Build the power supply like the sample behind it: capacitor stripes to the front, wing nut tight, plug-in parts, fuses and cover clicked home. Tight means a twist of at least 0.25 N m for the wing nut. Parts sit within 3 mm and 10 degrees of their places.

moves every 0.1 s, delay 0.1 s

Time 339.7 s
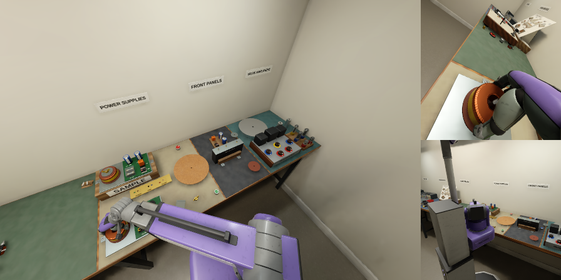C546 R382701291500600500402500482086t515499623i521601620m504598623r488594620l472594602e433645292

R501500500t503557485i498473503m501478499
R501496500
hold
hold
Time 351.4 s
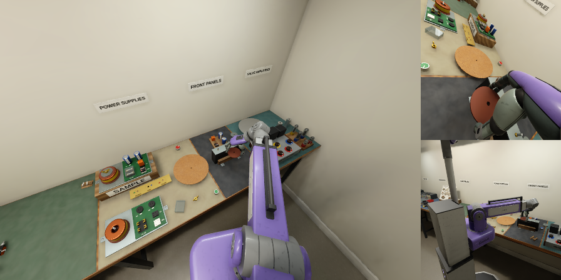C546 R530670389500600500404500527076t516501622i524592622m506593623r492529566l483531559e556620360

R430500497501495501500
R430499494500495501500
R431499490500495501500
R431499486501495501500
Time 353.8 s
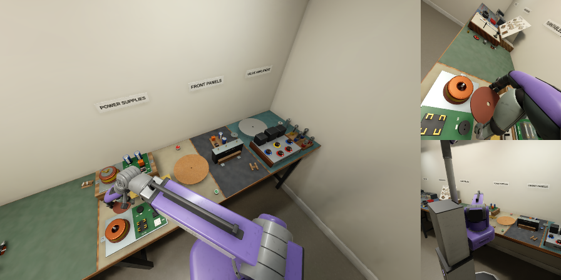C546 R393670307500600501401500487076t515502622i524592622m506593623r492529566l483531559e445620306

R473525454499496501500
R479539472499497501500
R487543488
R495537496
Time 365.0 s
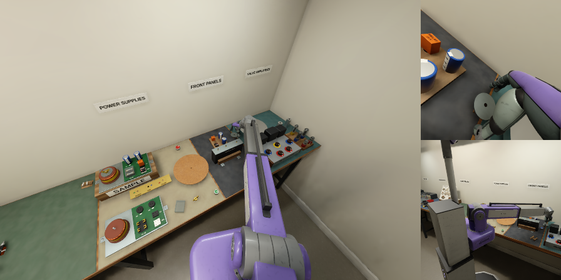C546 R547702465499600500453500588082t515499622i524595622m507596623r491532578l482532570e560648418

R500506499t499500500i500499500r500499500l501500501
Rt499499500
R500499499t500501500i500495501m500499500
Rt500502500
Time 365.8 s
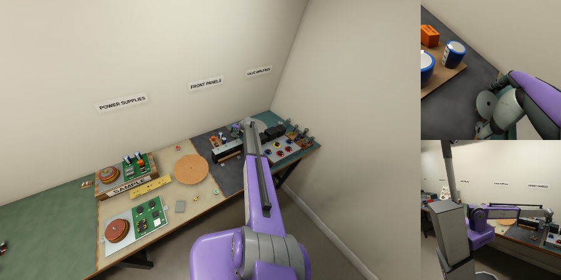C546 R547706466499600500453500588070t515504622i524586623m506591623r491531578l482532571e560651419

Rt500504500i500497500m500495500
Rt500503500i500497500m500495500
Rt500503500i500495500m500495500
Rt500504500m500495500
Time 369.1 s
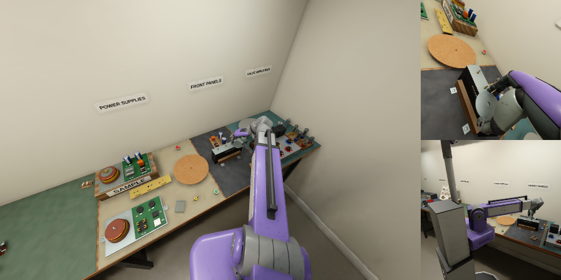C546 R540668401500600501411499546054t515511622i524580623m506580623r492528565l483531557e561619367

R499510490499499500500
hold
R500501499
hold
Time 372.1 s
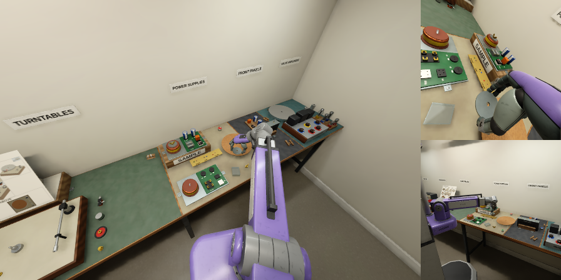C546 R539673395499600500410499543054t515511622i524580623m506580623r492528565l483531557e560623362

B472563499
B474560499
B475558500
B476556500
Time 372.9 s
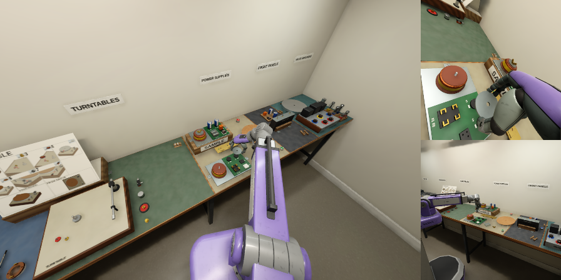C546 R539673395500600500410500543054t515511622i524580623m506580623r492528565l483531557e560623362

B484538500
B485533499
B487528499
B489524500
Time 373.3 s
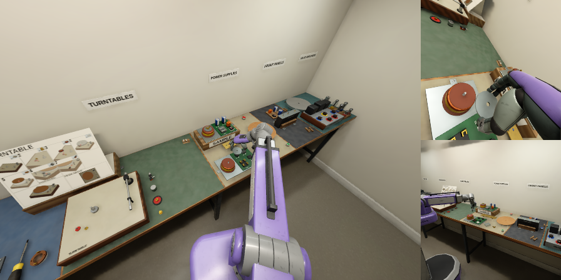C546 R539673395500600500410500543054t515511622i524580623m506580623r492528565l483531557e560623362

B492519500
B494513500
B497508500
hold
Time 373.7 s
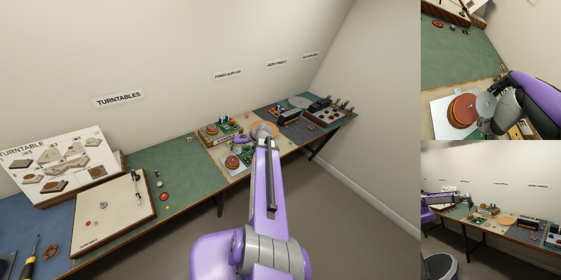C546 R539673395500600500410500543054t515511622i524580623m506580623r492528565l483531557e560623362

hold
hold
hold
hold
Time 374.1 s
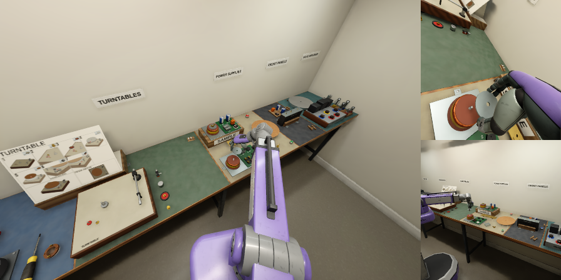C546 R539673395500600500410499543054t515511622i524580623m506580623r492528565l483531557e560623362

R498509499
R496520498
R494531498
R493535498500499500500
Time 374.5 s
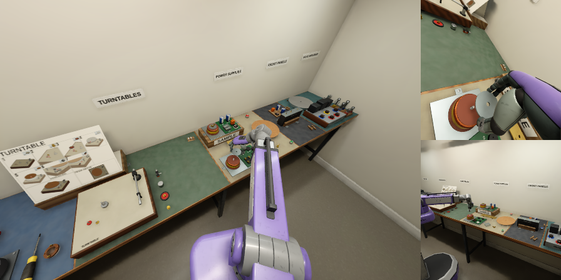C546 R538677395499600500410499543054t515511622i524580623m506580623r492528565l483531557e559626362

R494532498
R497523498
R499512499
R500504499
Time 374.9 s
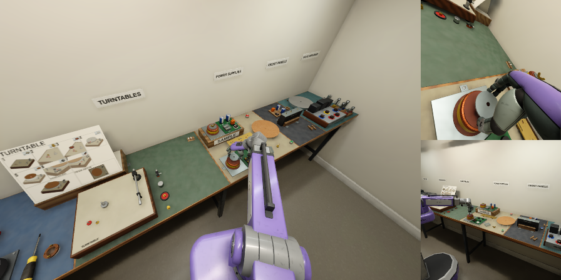C546 R536689394499600500410500543054t515511622i524580623m506580623r492528565l483531557e558636361

hold
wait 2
R500501500
R500502500
R501503499
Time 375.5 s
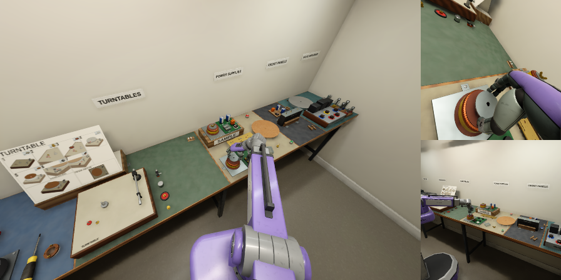C546 R536691394500600500410500543054t515511622i524580623m506580623r492528565l483531557e557637361

hold
R500501499
R500500500t501511498r500501498l501500500
R500500500
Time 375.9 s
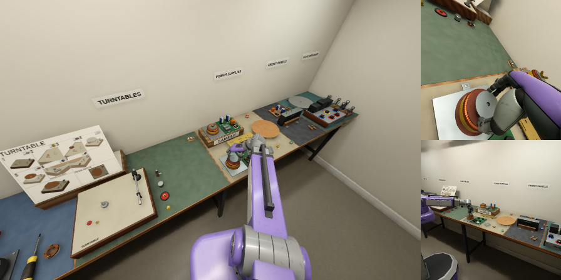C546 R536692394500600500410499543054t515511622i524580623m506580623r492528565l483531557e557638361

hold
R500500499
R500501499
hold
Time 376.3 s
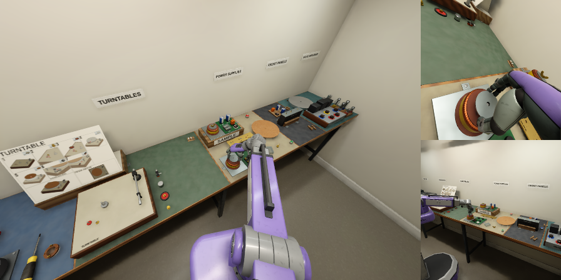C546 R536692394500600500410500543054t516512622i524581623m506580623r492529564l483531556e557638361

hold
R500501500
R500502500
R500503500
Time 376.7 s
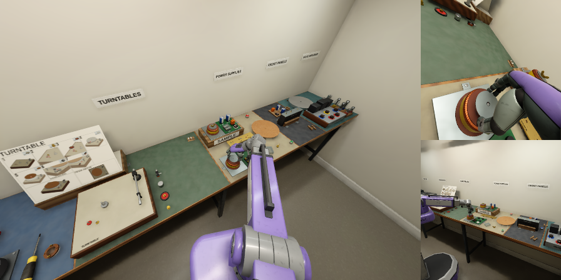C546 R536693394500600500410500543054t516512622i524581623m506580623r492529564l483531556e557639361

R500502499
hold
R500499500
hold
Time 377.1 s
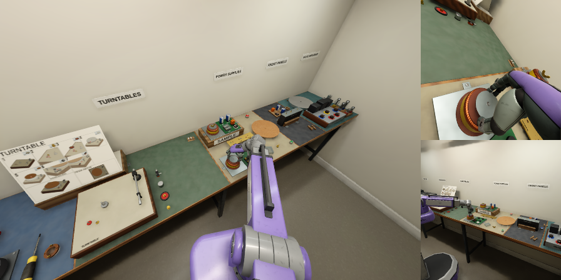C546 R536694394500600500410500543054t515512622i524581623m506581623r492529564l483531556e557639362

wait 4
R500500499t500506499i499496500m500496499r500500499
Rt500501500i500499500m500499500r500500499
Rt500499500i500501500m500501500r499500500
Rr499500500
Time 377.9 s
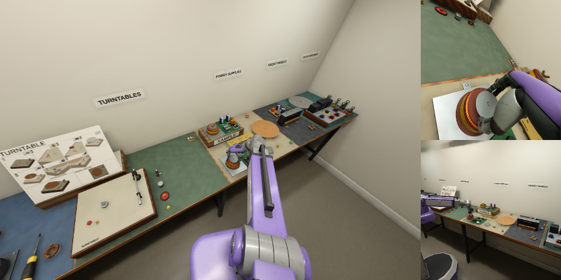C546 R536694394500600500410500543055t515511622i524581623m506581623r492529564l483531556e557639361

Rt500499500i500501500m500501500r500500499
R500498500t500499500i500501500m500501500r500500499
R500491500t500495500i500504500m500505500
R501483499t500493499i500508499m500509499r500501504l500500506
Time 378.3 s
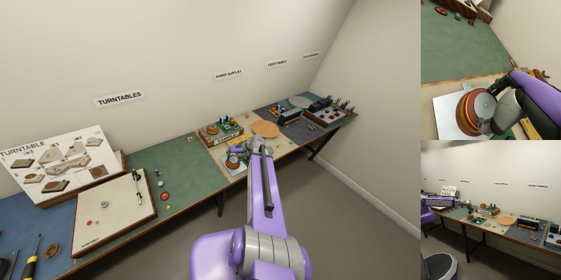C546 R536693394500600500410500543058t515510622i524582623m506583623r492529565l483531556e557639361

R501479499t500495499r500501506l500500505
R501480500t500498500m500504500l499501510
R500487500r499500506l500500505
Rr499500505l500500506
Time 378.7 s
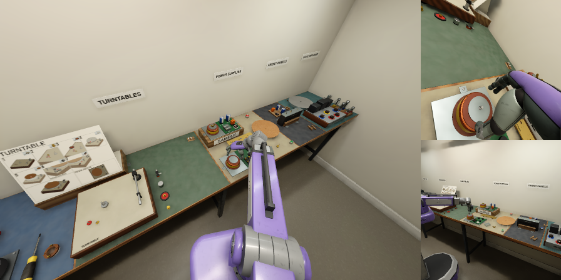C546 R536685394500600500410500543072t515504622i524590622m506591623r492530571l482531563e557633361

Rr499500505l500500505
Rr500501503
Rr500501502
Rr500501501l500501502
hold
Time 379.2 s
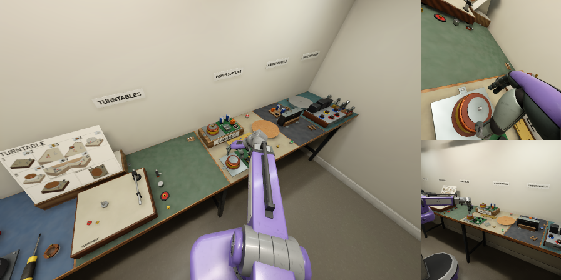C546 R536685394500600500410500543071t515504622i524590622m506591623r491531578l482531569e557632361

hold
Rl500501501
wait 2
Ri499501500m500499500
Rt500497500i498504499m499488498
Rt500492500i495509498m498467489
Rt500488500i494511497m499455475
Rt500489500i494509497m501460469
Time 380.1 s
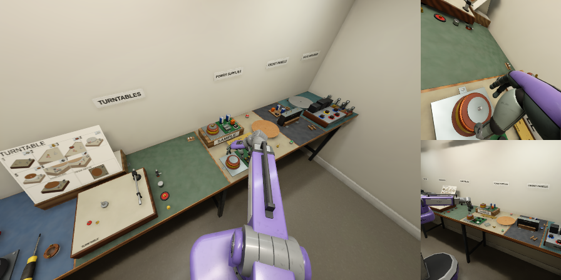C546 R536685394500600500410500543068t515499622i521596621m505569618r491531578l482532570e557632361

Ri496505498m501479480
Rm501493491
Rm500496493
hold
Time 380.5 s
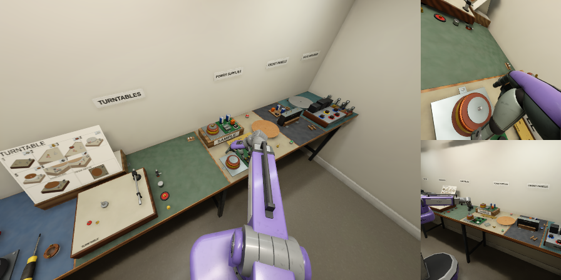C546 R536685394500600500410500543066t515490622i516603619m506539593r491531578l482532570e557632361

R495500503t500503500i500497501m500498495
R485500510t500507500i500494502
R470500519500504499500t500510500i500491503
R457499528500509499500t500510499i499490502
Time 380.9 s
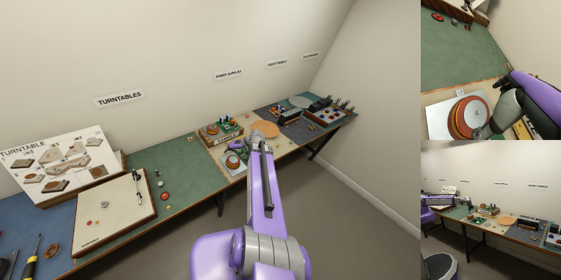C546 R532685397500600500410500543058t515495622i516599620m506536587r491531578l482532570e555633363

R447499533499514499500t500509498i499490497
R442499537499517498500t500510491i500490492
R440499538499519498500t500511487i500490487
R440499538499520498500t500509487i501490486
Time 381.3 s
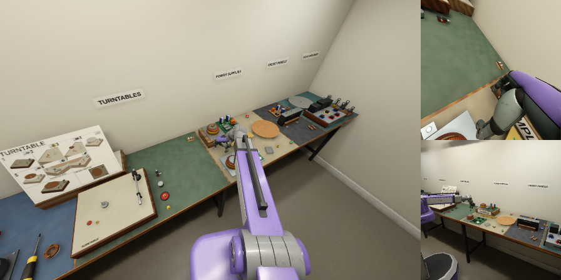C546 R511685410503600498420504560038t515508618i515586617m506537587r491531578l482532570e537632372

R439499538499520499500i500496493
R439498539500520499500t501505496i501496496
R440498539499520499500i500501500
R439498539499520499500i500497499m500499498r500500499l501500500
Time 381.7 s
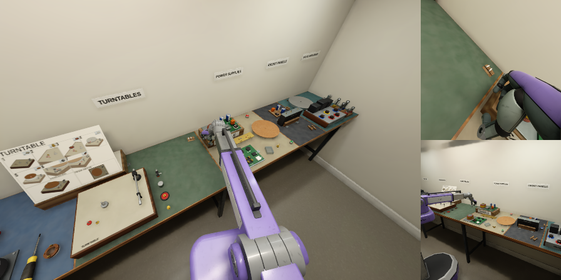C546 R486685426504600494440507579027t516516607i516579606m506537587r491531578l482532570e513631383

R440501539499520499500i500500499m500500499r500500499l501500501
R440504539499520499500i500501500r500500499
R444512536499518499500t500503499i500498499l501500500
R453522530499514500500t500501499i500500499m500500501r499500500l500501500
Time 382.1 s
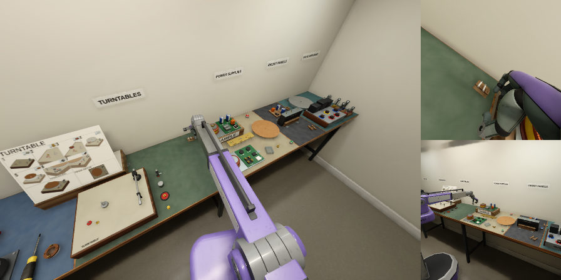C546 R462686442504599490464511592025t516518606i516579606m506536586r491531578l482532570e486631397

R467528521499509500500i500500499r500500499
R483528512500505500500t500504499i500496499m500499499r500500498l500500499
R495520504t500501500i500498500m501500500r501500500l501500501
R500509500m500501500
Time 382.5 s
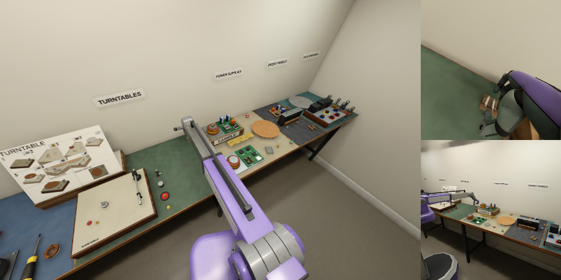C546 R450698449504599488475513596021t516521605i516577605m506536586r491532577l482532569e470640406

Rt500498500m500501501r500500501
hold
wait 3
R502497499
hold
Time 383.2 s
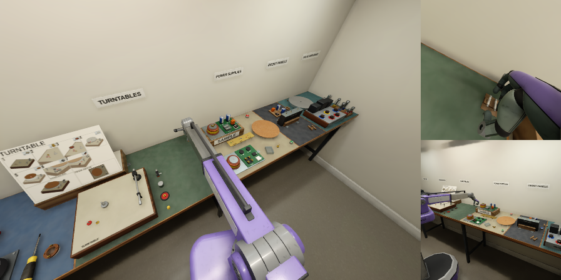C546 R450699449503599488475512596022t516520605i516576605m506537587r491532579l482532571e470642406

hold
hold
R503504503500499500500
R505511508500498500500
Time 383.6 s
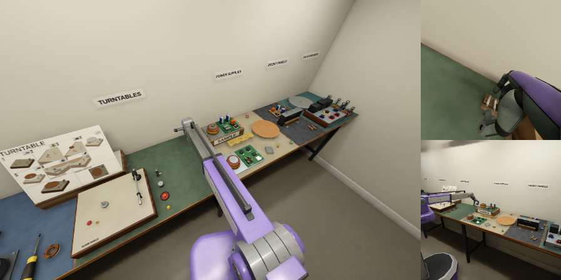C546 R450699449503599488474512596022t516520605i516576605m506537587r491532579l482532571e470642406

R506517512500496501500
R506520513500496501500
R505518509500497500500
R502514503
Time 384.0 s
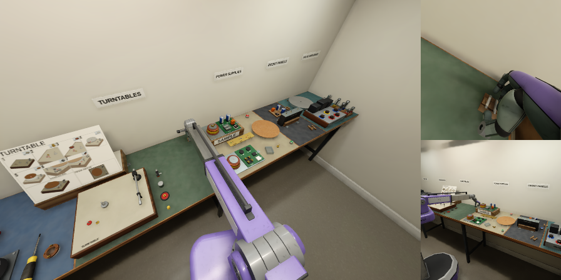C546 R452706454504599488470512595022t516520605i516576605m506537587r491532579l482532571e472648411

R501506500
R501501499
hold
hold
hold
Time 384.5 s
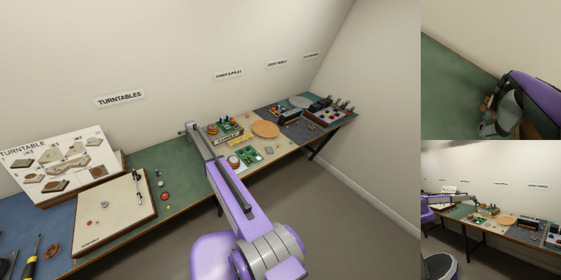C546 R452709454504599488469512594022t516520605i516576605m506537587r491532579l482532571e472651412

R501499499500499500500t501503499i501497500
R501499499t501504498i501495500
Rt501504498
Rt500504499i500495500
Rt500504500i500495500
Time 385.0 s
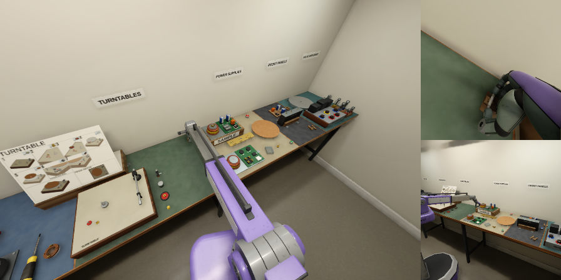C546 R452709454504599488468512594016t517524604i517572605m506537587r491532579l482532571e472651412

Rt500504500i500495500
Rt500500501i500498500
Rt500501500i500498499m500499499r500499498l500500499
Rt500502499i500497498m500498496r500499496l501499497
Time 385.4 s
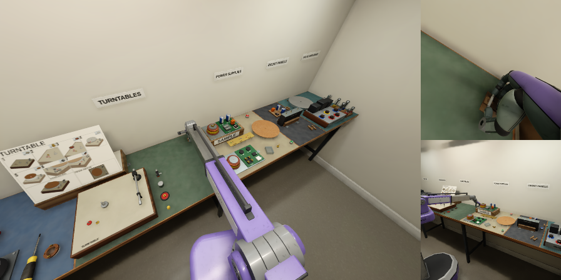C546 R452709454504599488468512594013t517525604i517569606m506537587r491532579l482532571e472651412

Rt501503499i501496499l501499496
Rm500498496r500499496l502499496
Rt500503499m500498496r500499496l501499496
Rm500498496r500499496
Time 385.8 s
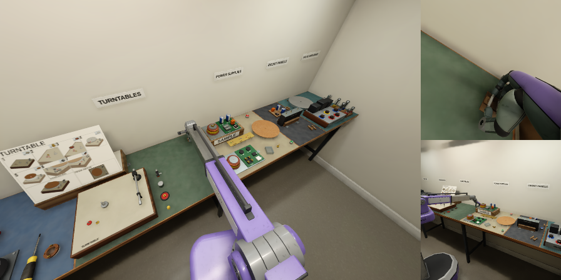C546 R452709454504599488468512594011t517526604i518568605m506534582r492530575l483531566e472651412

Rm500499496r500499496l501500497
Rm500500497r500499496
hold
Rm500500497r500500497l500501499
R500492500
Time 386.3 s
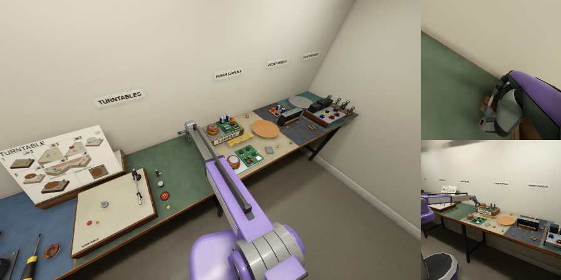C546 R452709454504599488468512594010t517526604i518568606m506533577r492529570l483531562e472651412

R500480499
R501464499501501500500r500500497
R502448499501503501500
R505437498501506501500
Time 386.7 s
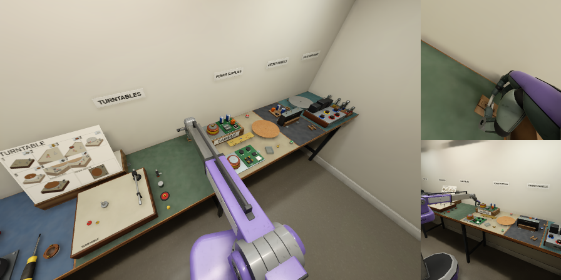C546 R452700454504599489469512594010t517526604i518568606m506533575r492529569l483531561e472645412

R510432495501511500500
R522440488502515500500
R540453480502518500500
R555472474502519500500
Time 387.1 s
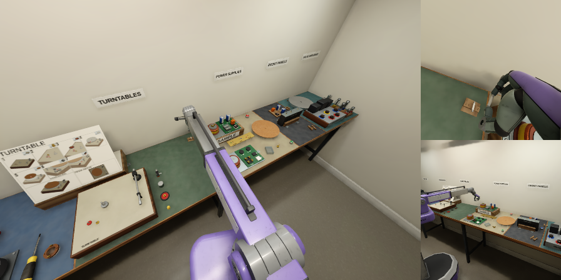C546 R458675452501600491485509598010t517526604i518568606m506533575r492529568l483531561e474624407

R563487471502519500500
R566496469502519500500
R567500468502519500500
R567501468502519499500
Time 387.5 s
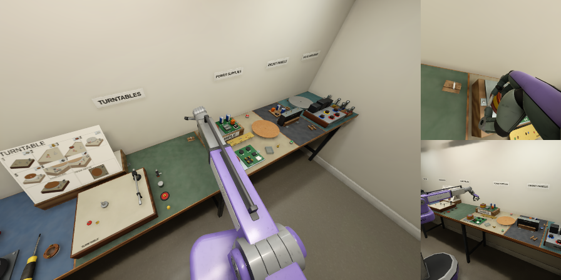C546 R483669440499600494512506599010t517526604i518568606m506533575r492529568l483531561e490618393

R567501468502520499500
R567500468502520498500
R566500469502519498500
R566501469502519498500
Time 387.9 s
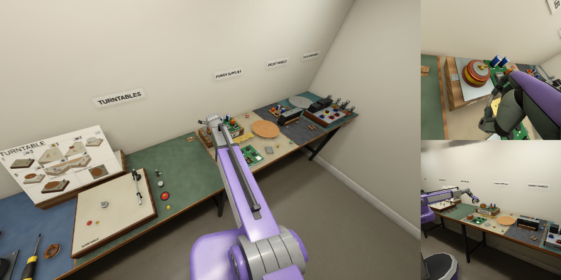C546 R509670428498600498538503592010t517526604i518568606m506533575r492529568l483531561e507619379

R566501469501519498500
R567501468501520498500
R567500468501520498500
R566503469502520498500
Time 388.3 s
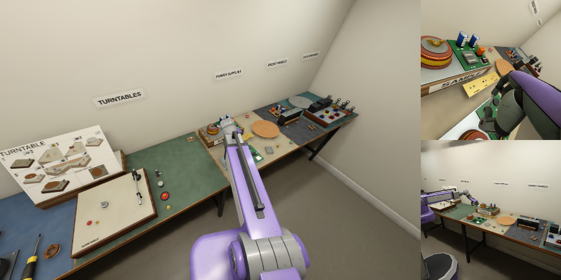C546 R535670416499600501561500579010t517526604i518568606m506533575r492529568l483531561e522620368

R565507469502519497500
R556521473501519497500
R543540480500518497500
R526555488500515498500
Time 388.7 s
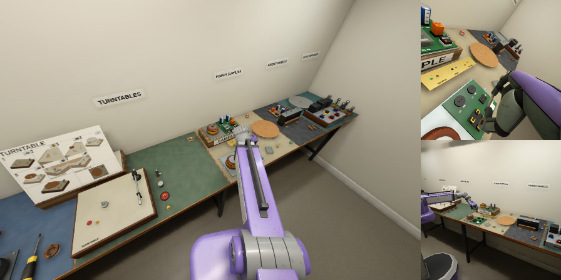C546 R559675405502600503580497560010t517526604i518568606m506533575r492529568l483531561e536623359

R512561495500510498500
R503553498500506499500
R500540499
R500524499
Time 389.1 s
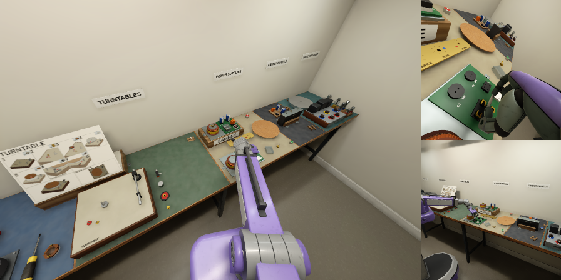C546 R563697403504600503587495549010t517526604i518568606m506533575r492529568l483531561e538642360

hold
hold
hold
Rt501503498
R501500500
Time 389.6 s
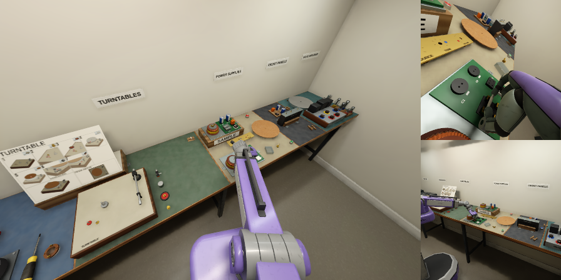C546 R563702403504600503587495549010t517526604i518568606m506533575r492529568l483531561e538647360

R500500500
R500500500
hold
hold
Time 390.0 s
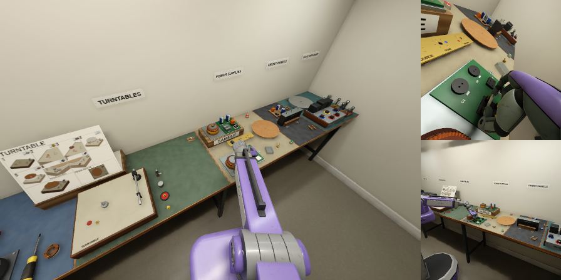C546 R563702403504600503587495549010t518526604i518569606m506533575r492529568l483531561e538647360

R500500497
R500500496
R500500496500501500500
hold
hold
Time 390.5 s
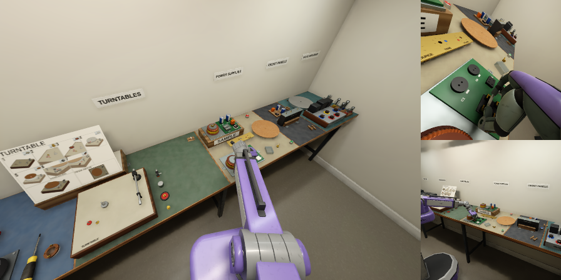C546 R563702402504600503587495549010t518526604i518569606m506533575r492529568l483531561e538647359

R500499500
hold
R500500500500499500500
R501501500
R501502500500499500500
R501503500
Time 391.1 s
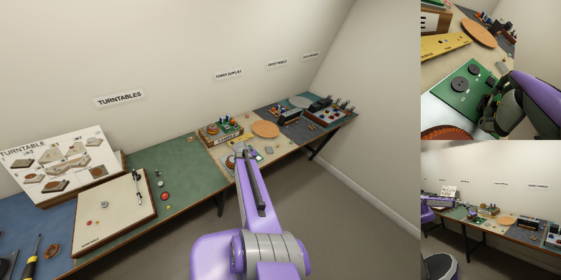C546 R563702402504600502587495549010t518526604i518569606m506533575r492529568l483531561e538647359

R500504499
R500504499
hold
R500499500
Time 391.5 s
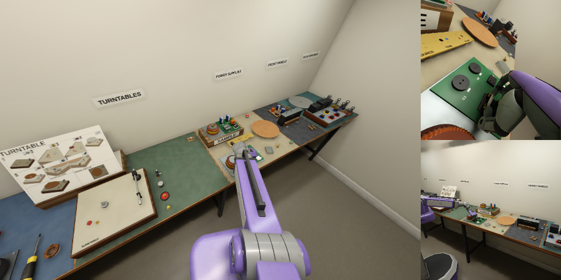C546 R563704402504600502587495550010t518526604i518569606m506533575r492529568l483531561e538648359

hold
hold
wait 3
Rt499502499r500500499
Rt500501500i500498500
